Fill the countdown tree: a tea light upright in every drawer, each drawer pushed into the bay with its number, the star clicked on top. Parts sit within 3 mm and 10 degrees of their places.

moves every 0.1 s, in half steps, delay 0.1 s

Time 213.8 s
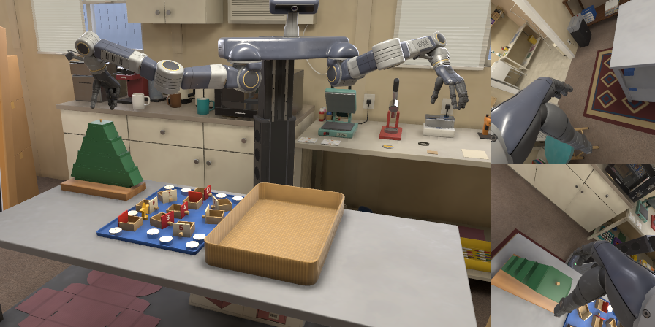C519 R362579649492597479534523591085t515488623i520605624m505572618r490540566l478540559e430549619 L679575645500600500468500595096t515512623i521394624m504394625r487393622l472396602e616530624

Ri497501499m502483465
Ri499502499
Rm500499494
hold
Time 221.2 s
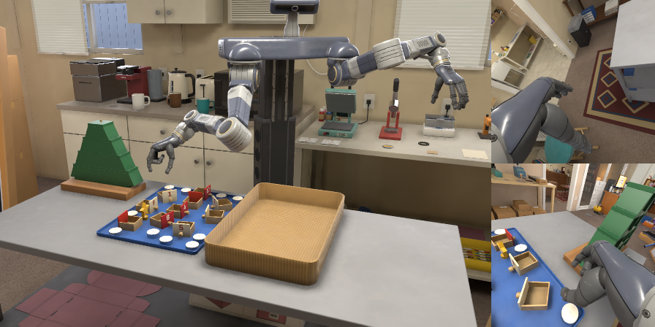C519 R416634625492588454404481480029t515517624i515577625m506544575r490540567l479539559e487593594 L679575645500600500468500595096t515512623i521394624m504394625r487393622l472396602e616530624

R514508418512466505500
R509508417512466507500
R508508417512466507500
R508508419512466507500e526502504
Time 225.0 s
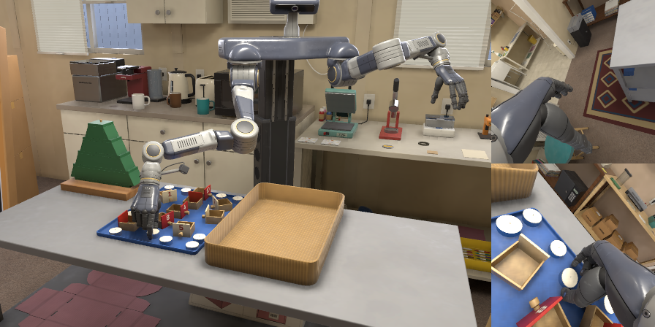C519 R425653542500600500496500400029t515517624i515577625m506544575r490540567l479539559e494594595 L679575645500600500468500595096t515512623i521394624m504394625r487393622l472396602e616530624

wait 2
Rt500508500i500492500
Rt500502500i500499500r500500499
Rt500506500i500495500m500500498r500500498l500501498
Ri500496500m500500499r500500499l500501500
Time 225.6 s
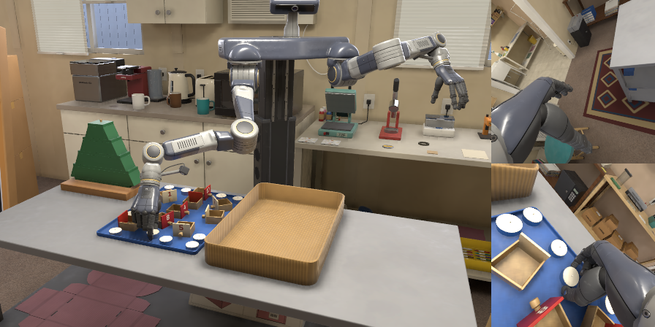C519 R425654542499600500496500400022t515521624i515573625m506544575r490540566l479539559e494594595 L679575645500600500468500595096t515512623i521394624m504394625r487393622l472396602e616530624

Ri500496500m500500501l500500501
Rt500501500i500499500m500500501r500500501l500500501
Rt500504499i500495499m500500498r500501499l500500499
Rr500500497l500500497
R502488499t500506499i500494499m500500497
R504462501i501495499m500500497r500500497l501500497
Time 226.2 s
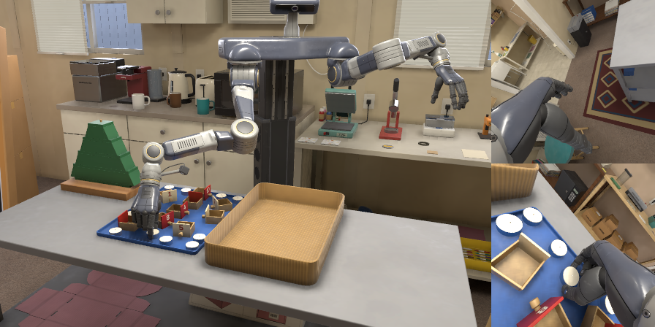C519 R425654542500600500496500400020t515522624i515572625m506544572r490540564l479539558e494594595 L679575645500600500468500595096t515512623i521394624m504394625r487393622l472396602e616530624

R521448509m500500497r500500497
R548450525500502500500m500500497l501501498e556492500
R568458538500504500500e577498509
R578466544m500501498r500501498l500501499e582508520
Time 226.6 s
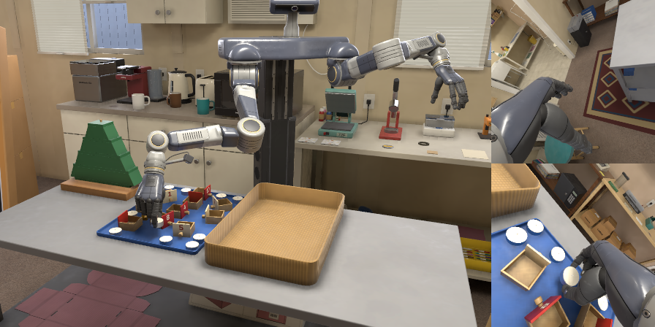C519 R430644545499600500495500400020t515523624i515572625m506544569r490540561l479540555e501592594 L679575645500600500468500595096t515512623i521394624m504394625r487393622l472396602e616530624

R582478547501502498500e582512528
R582488547501504498500e582512537
R580498547e580512545
R578508546502502499500e576512553
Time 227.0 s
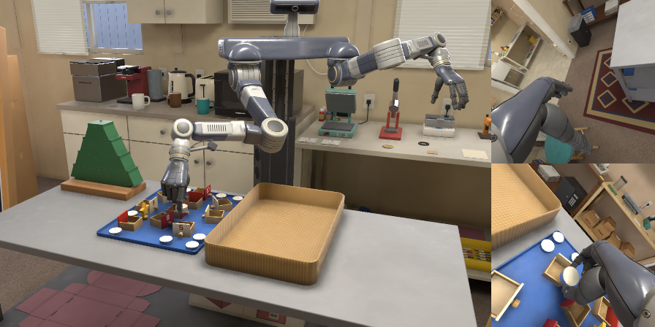C519 R448638555500600499492499400020t515523624i515572625m506545567r490541559l479541554e520595600 L679575645500600500468500595096t515512623i521394624m504394625r487393622l472396602e616530624

R570514540502504499500e570512554
R561516536e559508553
R553514530e549504547
R543514522500502500500e539500539
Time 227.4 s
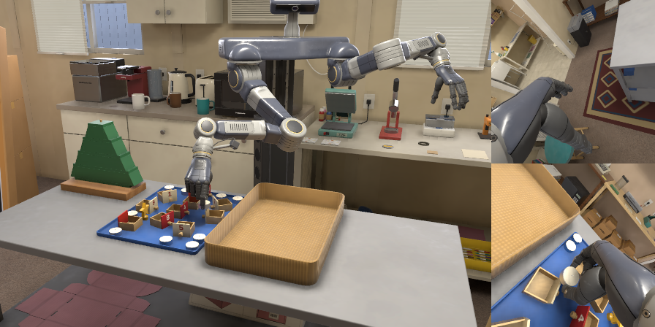C519 R464640565499600500490500400020t515523624i515572625m506545567r490541559l479541554e535597613 L679575645500600500468500595096t515512623i521394624m504394625r487393622l472396602e616530624

R529512515
hold
R502502499
hold
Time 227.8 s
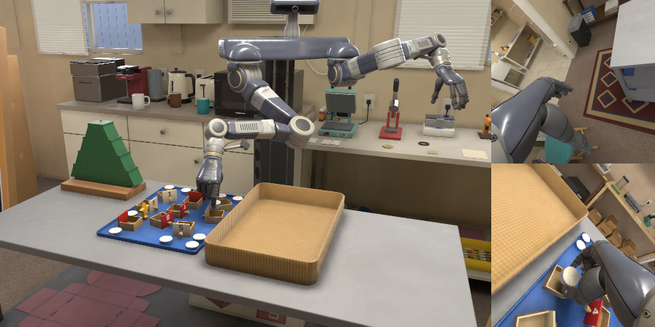C519 R470641569499600499489499401020t515523624i515572625m506545567r490541559l479541554e542597619 L679575645500600500468500595096t515512623i521394624m504394625r487393622l472396602e616530624

hold
R502518499
R502532501
R502532499t502505499r499501500l500500499
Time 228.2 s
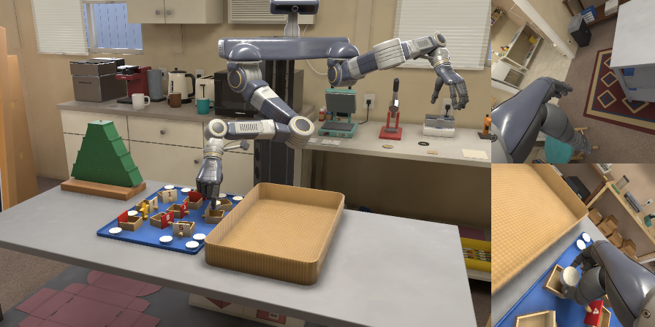C519 R471643569500600500489500401020t515523624i515572625m506545567r490541559l479541554e542597620 L679575645500600500468500595096t515512623i521394624m504394625r487393622l472396602e616530624

R501526498
R499516498
hold
hold
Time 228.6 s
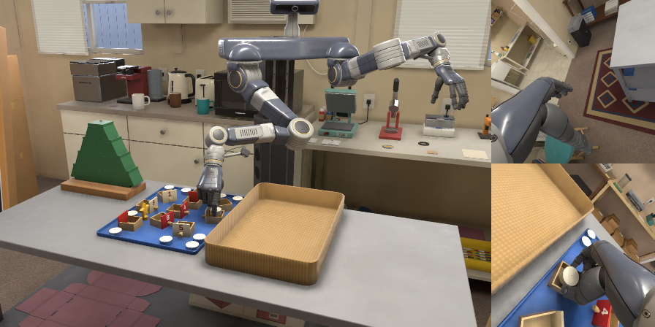C519 R471648569500600500489500401020t516523624i515572625m506545567r490542559l478541553e542599622 L679575645500600500468500595096t515512623i521394624m504394625r487393622l472396602e616530624

R501502498
Rt500504500i500496500
Rt500501500i500499500
Rt500499500i500501500
Rt500498500i500502500
Rt500497500i500503500
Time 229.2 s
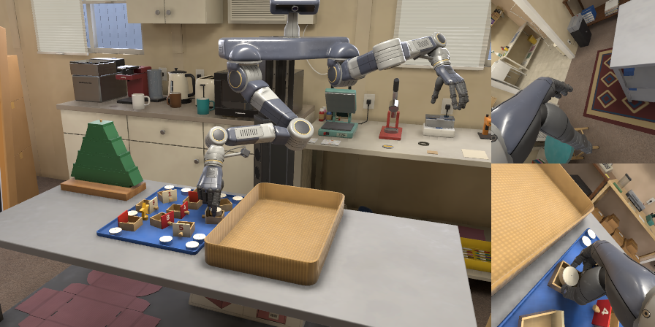C519 R471648569499600500489500401022t516522624i515572625m506545567r490542559l478541553e542599622 L679575645500600500468500595096t515512623i521394624m504394625r487393622l472396602e616530624

Rt500496500i500504500
Rt500490500i500510500m500499503r500500502l500499502
Rt499491500m500499505r500501503l501498503
Rt499493500m500500505r500501504l501498503
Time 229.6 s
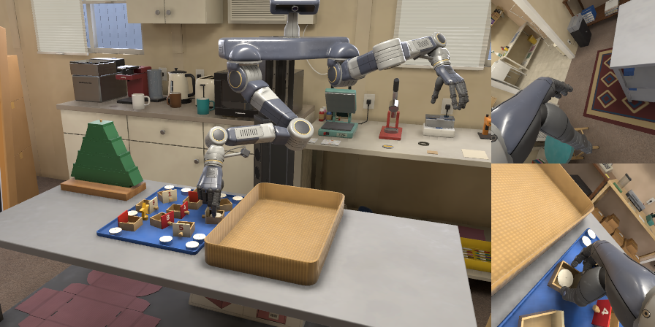C519 R471648569499600500489500401032t516515624i515580625m506544568r490542560l478540554e542599622 L679575645500600500468500595096t515512623i521394624m504394625r487393622l472396602e616530624

Rm500500504r500500502l501499503
Ri500501500m500500503r500500502
Rt500499500
R499502498501500498500r500499501l500500501
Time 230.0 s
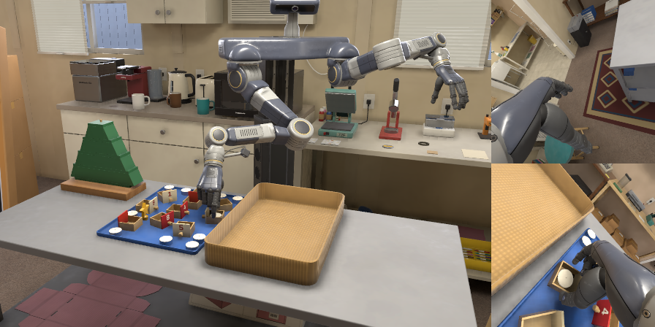C519 R471648569499600500489500401039t515510624i515584625m506544574r490542563l479538558e542599622 L679575645500600500468500595096t515512623i521394624m504394625r487393622l472396602e616530624

R493502498499500490500r500499501l500500501
R489502497497500480500
R485504498497500472500r500499501l500501501e454496450
R483504498498500468500
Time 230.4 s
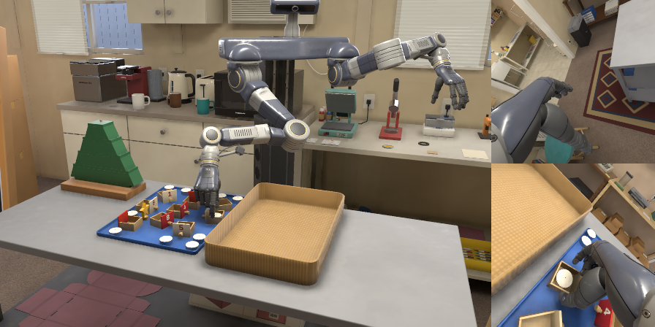C519 R470648569510599499489500401040t515509624i515584625m506544574r490541565l479538559e538600618 L679575645500600500468500595096t515512623i521394624m504394625r487393622l472396602e616530624

R483508498498500468500r500499501
R484514500496500470500
R484518500495500474500
R485520500498500476500
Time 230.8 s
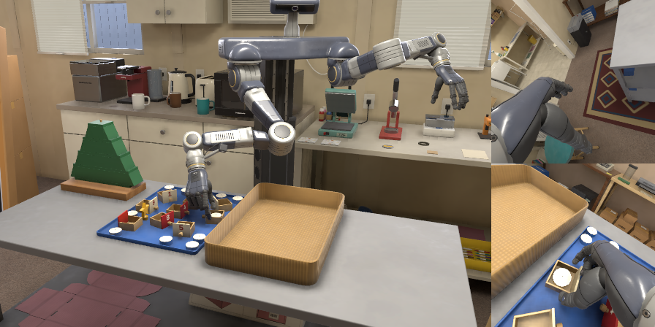C519 R467649569534594496489500401040t515509624i515584625m506544574r490540566l478539559e525599607 L679575645500600500468500595096t515512623i521394624m504394625r487393622l472396602e616530624

R489518499499500480500
R492516500498500486500
R496510499500500492500
hold
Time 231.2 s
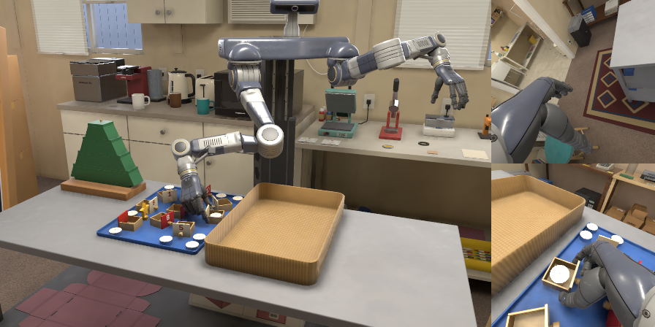C519 R465652570546589495489500401040t515509624i515584625m506544574r490540566l478539559e516601604 L679575645500600500468500595096t515512623i521394624m504394625r487393622l472396602e616530624

hold
hold
Rt500508500i500492500
Rt500512500i500488500
Rt500511500i500488500
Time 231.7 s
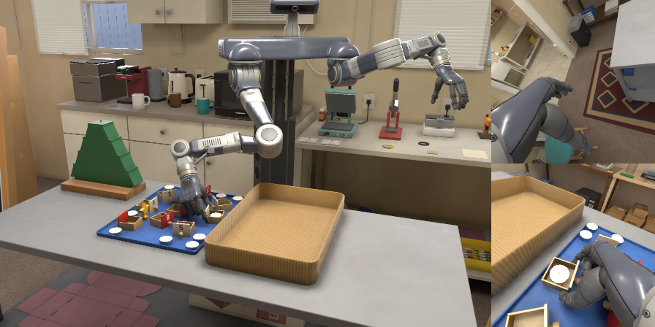C519 R465652570547588495489500401034t515512624i515580625m506544574r490540566l478539559e515601603 L679575645500600500468500595096t515512623i521394624m504394625r487393622l472396602e616530624

Rt500504500i500495500
Rt501517497i502482496m500500498r500500498l501500498
Rt502530493i504470492m500500497r500500497
Rt502534491i504467490m500500497l501500497
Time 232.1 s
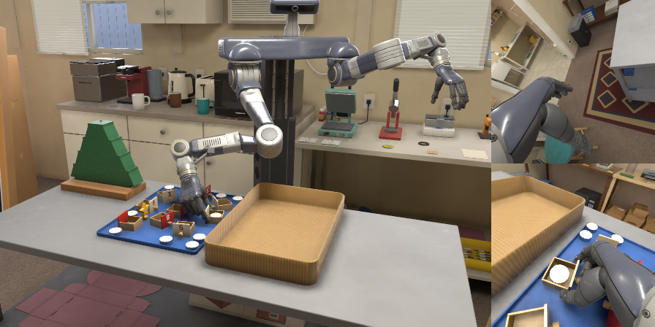C519 R465652570547588495489500401031t515514624i515577625m506544572r490540564l479539558e515601603 L679575645500600500468500595096t515512623i521394624m504394625r487393622l472396602e616530624

Rt503536490i504466489m500500497r500500497
Rm500500497r500500497l501500498
Rm500500497l501500498
R499494498m500500497r500500497l500500498
